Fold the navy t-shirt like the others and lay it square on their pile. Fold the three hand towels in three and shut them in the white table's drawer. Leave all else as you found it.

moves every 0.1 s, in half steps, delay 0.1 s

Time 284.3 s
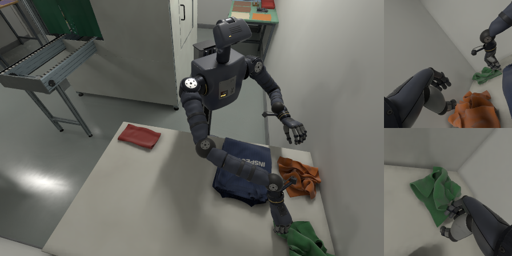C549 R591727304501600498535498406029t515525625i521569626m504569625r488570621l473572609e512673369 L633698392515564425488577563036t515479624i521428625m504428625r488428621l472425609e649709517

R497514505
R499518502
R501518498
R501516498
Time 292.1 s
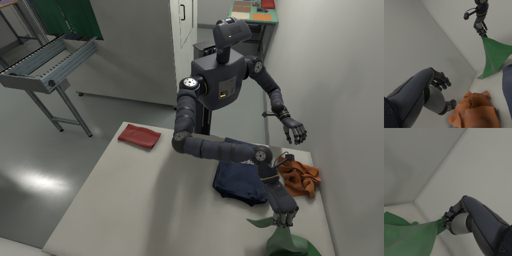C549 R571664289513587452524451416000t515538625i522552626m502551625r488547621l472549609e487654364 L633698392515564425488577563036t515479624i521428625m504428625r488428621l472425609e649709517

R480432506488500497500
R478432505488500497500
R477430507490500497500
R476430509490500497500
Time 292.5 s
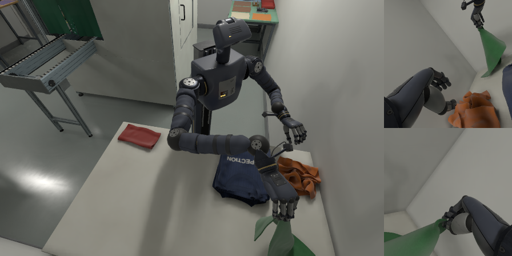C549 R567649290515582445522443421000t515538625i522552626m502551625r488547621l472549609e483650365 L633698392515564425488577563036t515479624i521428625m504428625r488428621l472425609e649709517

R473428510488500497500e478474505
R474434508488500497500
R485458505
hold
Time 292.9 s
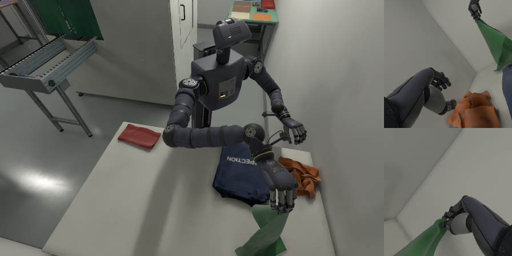C549 R562634292517577439521436426000t515538625i522552626m502551625r488547621l472549609e479646366 L633698392515564425488577563036t515479624i521428625m504428625r488428621l472425609e650710516

hold
hold
hold
R499494502e498496499 L499496502e496492502
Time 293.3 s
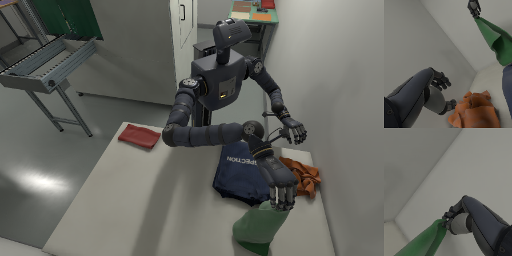C549 R562633292517577438521436426000t515538625i522552626m502551625r488547621l472549609e479645366 L633698392515564425488577563036t515479624i521428625m504428625r488428621l472425609e650710516

R499484502e498484499 L500484500e496480502
R499468502e498468499 L500468500e499466502
R500454500e500456500 L500454500e503458499
R500444500e503450499 L499444502e505452496
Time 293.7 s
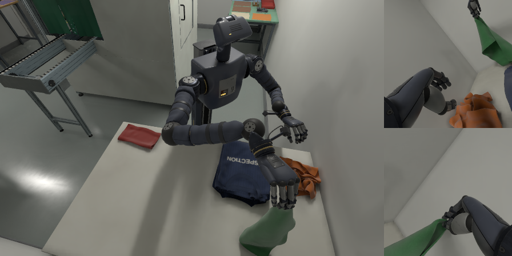C549 R561629292517577438521436426000t515538625i522552626m502551625r488547621l472549609e479642366 L633694392515564425488577563036t515479624i521428625m504428625r488428621l472425609e649706516

R500448500e503454499 L499448502e504452498
R499454502e500456500 L500454500e503454499
R500458500e500458500 L500458500e500456500
R500456500e500456500 L500458500e500458500
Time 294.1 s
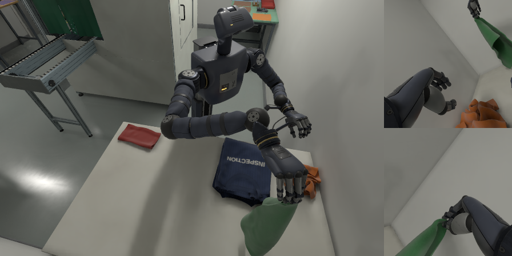C549 R561618292517577438521436426000t515538625i522552626m502551625r488547621l472549609e479632366 L632683392515564425488577563036t515479624i521428625m504428625r488428621l472425609e650696516

R500460500e498460499 L500462500e497460501
R499472502e495466501 L500472500e492464505
R499488502
hold
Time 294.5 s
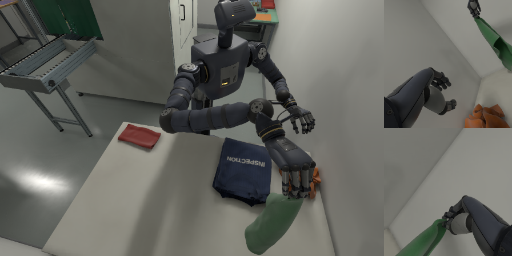C549 R561610292517577438521436426000t515538625i522552626m502551625r488547621l472549609e479623366 L633675392515564425488577563036t515479624i521428625m504428625r488428621l472425609e650687516

L500500500
hold
hold
hold
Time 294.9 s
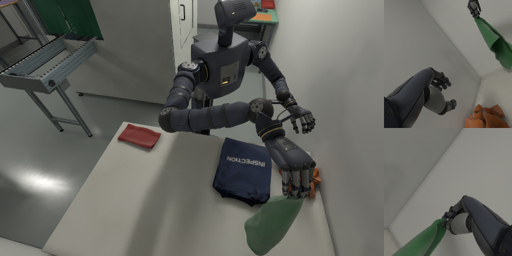C549 R561610292517577438521436426000t515538625i522552626m502551625r488547621l472549609e479623366 L633675392515564425488576563036t515479624i521428625m504428625r488428621l472425609e649687517

hold
hold
hold
B500500496
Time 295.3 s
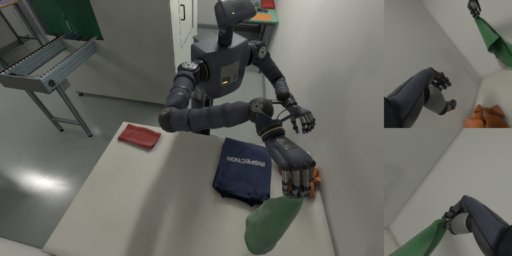C549 R561610292517577438521436426000t515538625i522552626m502551625r488547621l472549609e479623366 L632675392515564425488577563036t515479624i521428625m504428625r488428621l472425609e649686517

B500500487
B500500475
R494500499 B500500464
Rm503490495 L497498498 B500500455
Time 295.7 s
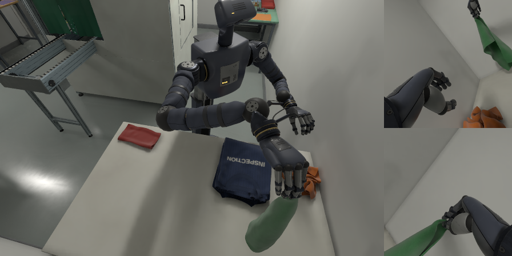C549 R555610291515577438518436425000t515539625i522552626m502551625r488547621l472549609e474623368 L629675389512564424490577564036t515479624i521428625m504428625r488428621l472425609e650686513

B500500447
R497498501 L498500499 B500500439
L497500501 B500500432
R497498501 B500500426
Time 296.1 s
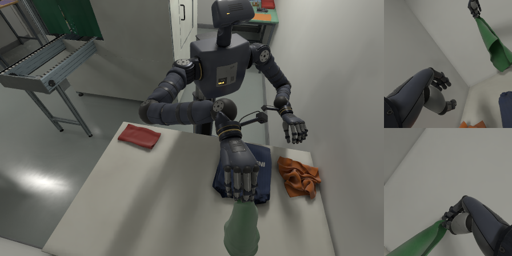C549 R524610290505577436507436423000t515539625i523552626m504552626r488547621l472549609e456623379 L613675376501564423500577564036t515479624i521428625m504428625r488428621l472425609e652687495

B500500422
L498498500 B500500420
B500500418
R500498502 B500500418
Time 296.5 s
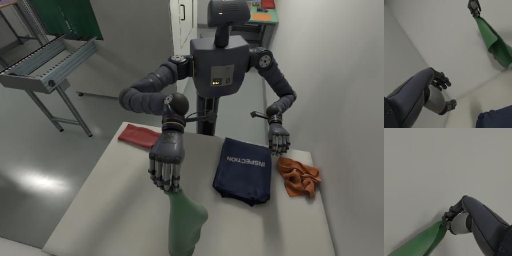C549 R479610298491577437489436424000t515539625i523552626m504552626r488547621l472549609e433623400 L584675361483564425515577563036t515479624i521428625m504428625r488428621l472425609e650687468

B500500420
L500500502 B500500423
B500500427
B500500433
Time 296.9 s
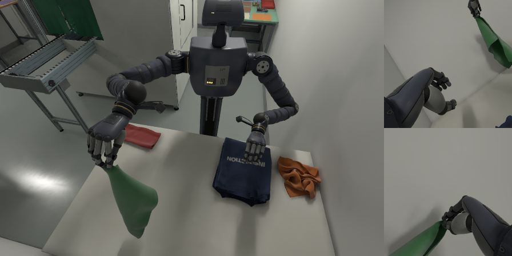C549 R435610317476577440472436429000t515539625i523552626m504552626r488547621l472549609e414623426 L552675353466564431529576558036t515479624i521428625m504428625r488428621l472425609e641687442

B500500440
R504500499 B500500448
B500500457
R504500499 L504500499 B500500467
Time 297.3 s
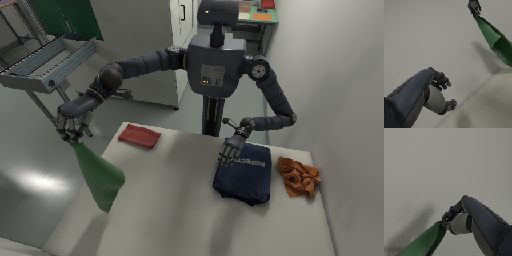C549 R405610338466577446459436435000t514539625i523552626m504552626r488547621l472549609e405623449 L527675353454564439539576551036t515479624i521428625m504428625r488428621l472425609e631687423

R504498499 B500500477
B500500488
R505498496 L504500500
hold
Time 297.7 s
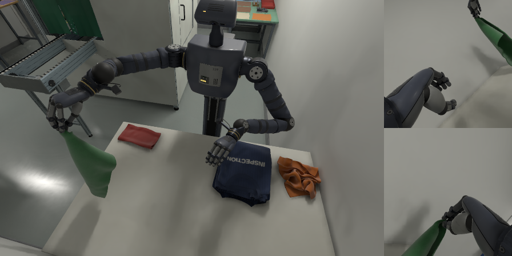C549 R394610348462577448455436438000t514539625i523552626m504552626r488547621l472549609e402623459 L517675353450564442543577548036t515479624i521428625m504428625r488428621l472425609e626687416

hold
hold
hold
hold
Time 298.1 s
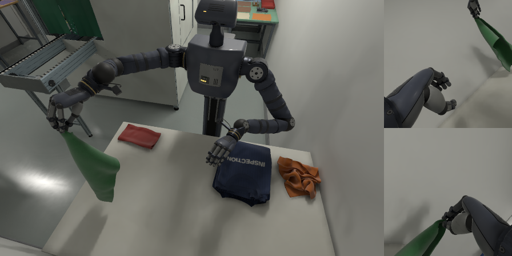C549 R395610347462577448455436438000t514539625i523552626m504552626r488547621l472549609e402623458 L518675353450564442542577548036t515479624i521428625m504428625r488428621l472425609e626686417

R525500488500492500500
R551502476498486501500
R564504471498482501500
R564502471498482501500
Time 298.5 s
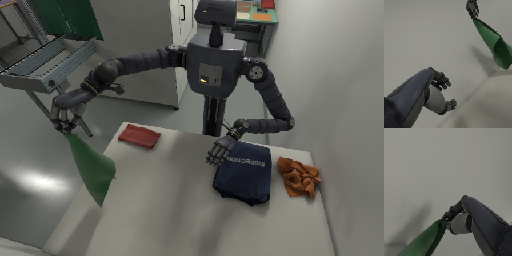C549 R400610345465576446458436436000t514539625i523552626m504552626r488547621l472549609e403623457 L518675353450564442543577548036t515479624i521428625m504428625r488428621l472425609e626686417

R562502472498482501500
R560502473498480501500e512498481
R560504471498480501500e512496481
R561502470498482501500
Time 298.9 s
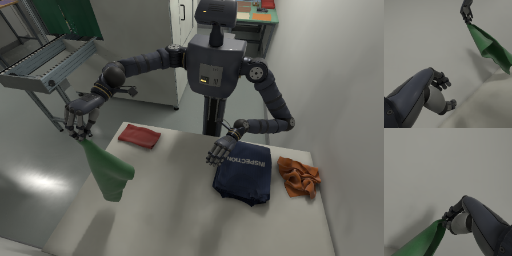C549 R413611339472576441467435432000t514539625i523552626m504552626r488547621l472549609e406624452 L518675353450564442542577548036t515479624i521428625m504428625r488428621l472425609e626687416

R562502472498482501500
R560504473500482500500
R558502472500482500500
R560502471497482499500
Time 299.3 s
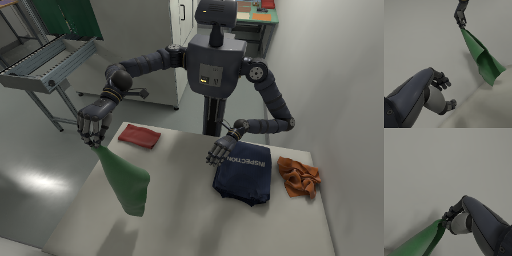C549 R427612332480575437477434428000t515539625i523552626m504552626r488547621l472549609e409624447 L518675353450564442542577548036t515479624i521428625m504428625r488428621l472425609e626687417

R560502473497482499500
R557502474498482501500e517496478
R537500484498488501500
hold
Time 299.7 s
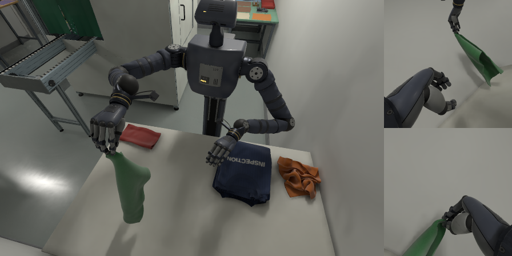C549 R439612326488575434487433427000t515539625i523552626m504552626r488547621l472549609e413624441 L518675353450564442542577548036t515479624i521428625m504428625r488428621l472425609e626687417

R501500502
hold
hold
hold
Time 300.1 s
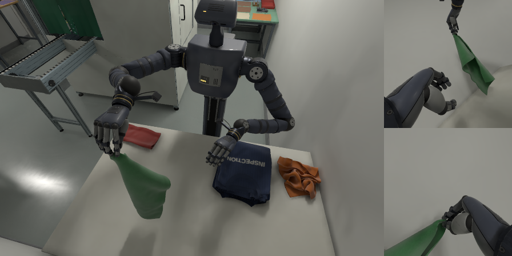C549 R441612325490574434488433427000t515539625i523552626m504552626r488547621l472549609e413624441 L518675353450564442542577548036t515479624i521428625m504428625r488428621l472425609e626686417

hold
R499498503
hold
hold
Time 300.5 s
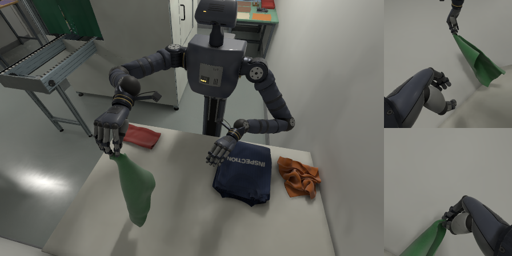C549 R441612325489574434488433427000t515539625i523552626m504552626r488547621l472549609e413624441 L518675353450564442542577548036t515479624i521428625m504428625r488428621l472425609e626686417

hold
hold
E497491
E491470
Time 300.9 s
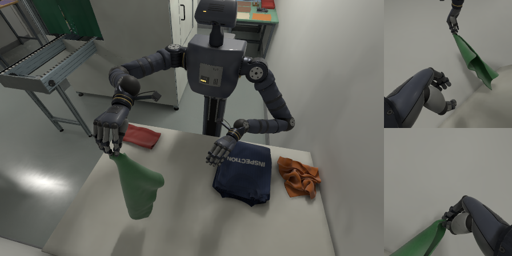C549 R441612326489574434488433427000t515539625i523552626m504552626r488547621l472549609e413624441 L518675353450564442542577548036t515479624i521428625m504428625r488428621l472425609e626686417

E485449
E483442
E488457
hold
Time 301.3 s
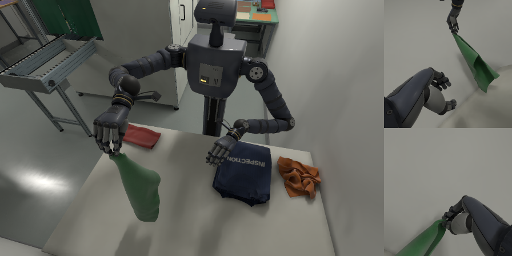C549 R441612326489574434488433427000t515539625i523552626m504552626r488547621l472549609e413624441 L518675353450564442542577548036t515479624i521428625m504428625r488428621l472425609e626686417

hold
hold
hold
hold
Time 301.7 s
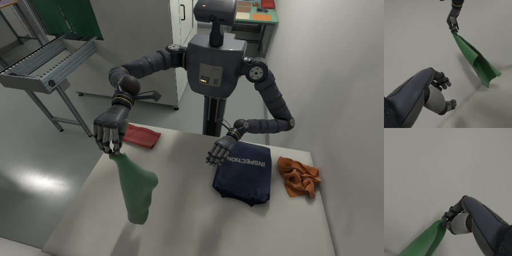C549 R441612326489574434488433427000t515539625i523552626m504552626r488547621l472549609e413624441 L518675353450564442542577548036t515479624i521428625m504428625r488428621l472425609e626686417

hold
hold
hold
hold
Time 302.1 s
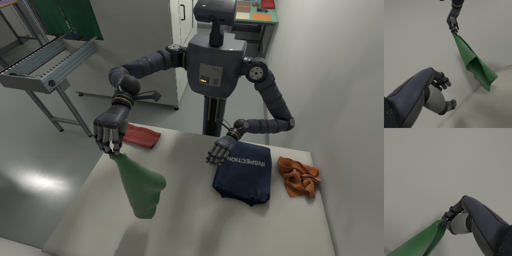C549 R441612326489574434488433427000t515539625i523552626m504552626r488547621l472549609e413624441 L518675353450564442542577548036t515479624i521428625m504428625r488428621l472425609e626686417

hold
hold
hold
hold
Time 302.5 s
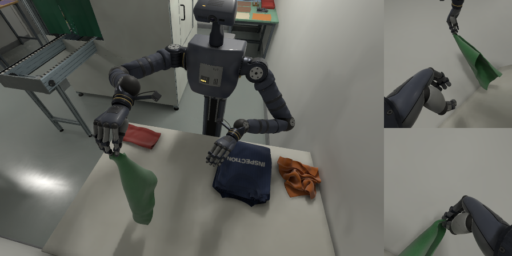C549 R441612326489574434488433427000t515539625i523552626m504552626r488547621l472549609e413624441 L518675353450564442542577548036t515479624i521428625m504428625r488428621l472425609e626686417

hold
hold
hold
hold
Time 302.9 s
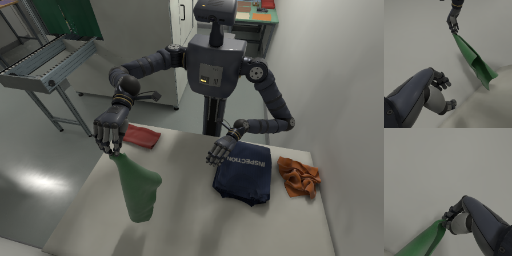C549 R441612326489574434488433427000t515539625i523552626m504552626r488547621l472549609e413624441 L518675353450564442542577548036t515479624i521428625m504428625r488428621l472425609e626686417

hold
hold
hold
hold
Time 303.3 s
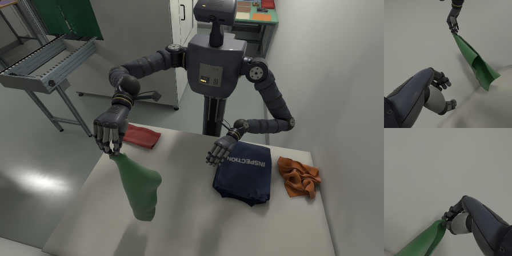C549 R441612326489574434488433427000t515539625i523552626m504552626r488547621l472549609e413624441 L518675353450564442542577548036t515479624i521428625m504428625r488428621l472425609e626686417

hold
hold
hold
hold
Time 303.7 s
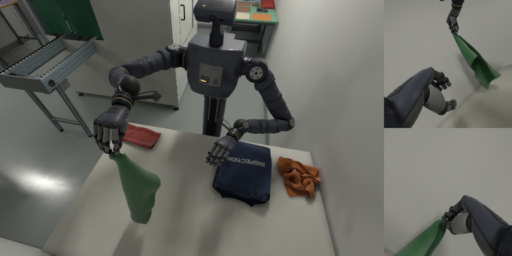C549 R441612326489574434488433427000t515539625i523552626m504552626r488547621l472549609e413624441 L518675353450564442542577548036t515479624i521428625m504428625r488428621l472425609e626686417

hold
hold
hold
hold
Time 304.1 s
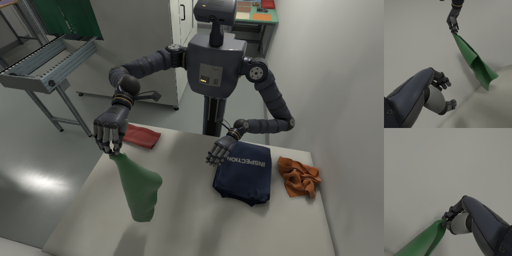C549 R441612326489574434488433427000t515539625i523552626m504552626r488547621l472549609e413624441 L518675353450564442542577548036t515479624i521428625m504428625r488428621l472425609e626686417

hold
hold
hold
hold
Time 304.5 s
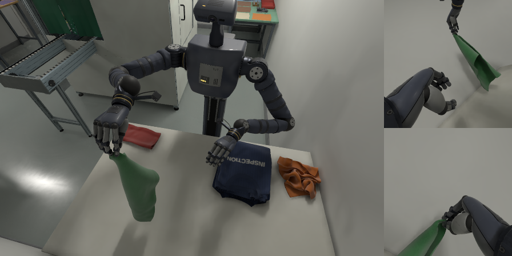C549 R441612326489574434488433427000t515539625i523552626m504552626r488547621l472549609e413624441 L518675353450564442542577548036t515479624i521428625m504428625r488428621l472425609e626686417

hold
hold
hold
hold
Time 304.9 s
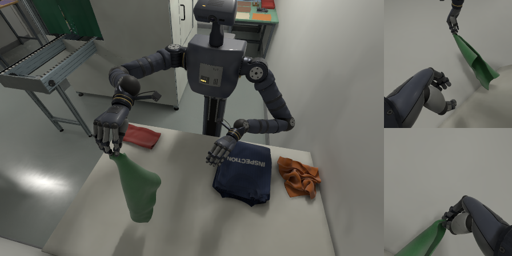C549 R441612326489574434488433427000t515539625i523552626m504552626r488547621l472549609e413624441 L518675353450564442542577548036t515479624i521428625m504428625r488428621l472425609e626686417

hold
hold
hold
hold
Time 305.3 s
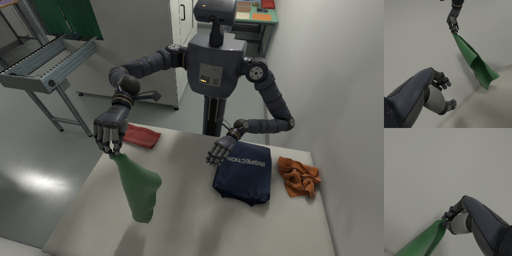C549 R441612326489574434488433427000t515539625i523552626m504552626r488547621l472549609e413624441 L518675353450564442542577548036t515479624i521428625m504428625r488428621l472425609e626686417

hold
hold
hold
hold
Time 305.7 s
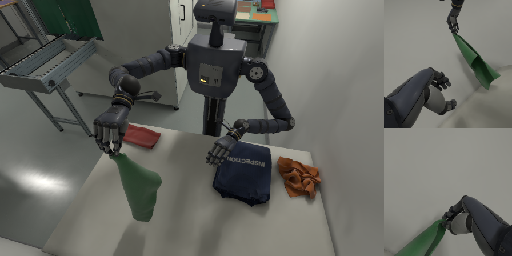C549 R441612326489574434488433427000t515539625i523552626m504552626r488547621l472549609e413624441 L518675353450564442542577548036t515479624i521428625m504428625r488428621l472425609e626686417

hold
hold
hold
hold
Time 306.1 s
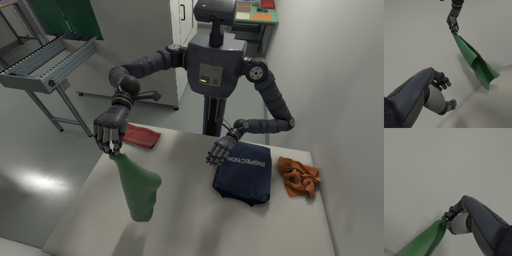C549 R441612326489574434488433427000t515539625i523552626m504552626r488547621l472549609e413624441 L518675353450564442542577548036t515479624i521428625m504428625r488428621l472425609e626686417

hold
hold
hold
hold
